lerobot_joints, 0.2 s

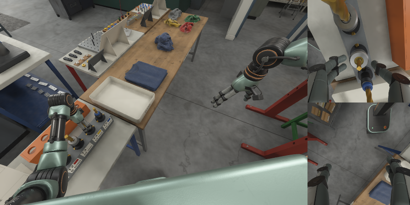R joints -17 116 122 -77 61 123, 394 -396 419, 0 0 -100, 0 100 0, 126, tips 0 -75 146, 12 74 147, -12 74 147. L joints 18 15 83 14 -101 -147, 510 337 183, 0 0 -100, 82 58 0, 58, tips 0 38 145, 12 -37 146, -12 -37 146. Torso joints 924. Base. Camera 125 -12 875, 56 -9 -82, -16 -99 0
{"right_j1.pos": -17.4, "right_j2.pos": 116.3, "right_j3.pos": 122.4, "right_j4.pos": -77.0, "right_j5.pos": 61.3, "right_j6.pos": 123.2, "right_grip.pos": 100, "right_thumb_x.pos": 0.0, "right_thumb_y.pos": -74.9, "right_thumb_z.pos": 145.6, "right_index_x.pos": 11.5, "right_index_y.pos": 73.7, "right_index_z.pos": 146.7, "right_middle_x.pos": -11.5, "right_middle_y.pos": 73.7, "right_middle_z.pos": 146.7, "left_j1.pos": 17.6, "left_j2.pos": 14.9, "left_j3.pos": 83.1, "left_j4.pos": 14.4, "left_j5.pos": -100.6, "left_j6.pos": -146.7, "left_grip.pos": 46, "left_thumb_x.pos": 0.0, "left_thumb_y.pos": 38.1, "left_thumb_z.pos": 145.4, "left_index_x.pos": 11.5, "left_index_y.pos": -36.5, "left_index_z.pos": 146.3, "left_middle_x.pos": -11.5, "left_middle_y.pos": -36.7, "left_middle_z.pos": 146.4, "t1.pos": 924.1, "forward.pos": 0.0, "left.pos": 0.0, "turn_left.pos": 0.0}

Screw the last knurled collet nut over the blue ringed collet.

{"right_j1.pos": -17.3, "right_j2.pos": 116.3, "right_j3.pos": 122.5, "right_j4.pos": -77.0, "right_j5.pos": 61.3, "right_j6.pos": 123.2, "right_grip.pos": 100, "right_thumb_x.pos": 0.0, "right_thumb_y.pos": -74.9, "right_thumb_z.pos": 145.6, "right_index_x.pos": 11.5, "right_index_y.pos": 73.6, "right_index_z.pos": 146.8, "right_middle_x.pos": -11.5, "right_middle_y.pos": 73.6, "right_middle_z.pos": 146.8, "left_j1.pos": 18.2, "left_j2.pos": 16.6, "left_j3.pos": 87.9, "left_j4.pos": 16.3, "left_j5.pos": -105.9, "left_j6.pos": -136.2, "left_grip.pos": 46, "left_thumb_x.pos": 0.0, "left_thumb_y.pos": 38.5, "left_thumb_z.pos": 145.4, "left_index_x.pos": 11.5, "left_index_y.pos": -37.0, "left_index_z.pos": 146.3, "left_middle_x.pos": -11.5, "left_middle_y.pos": -37.3, "left_middle_z.pos": 146.4, "t1.pos": 924.0, "forward.pos": 0.0, "left.pos": 0.0, "turn_left.pos": 0.0}
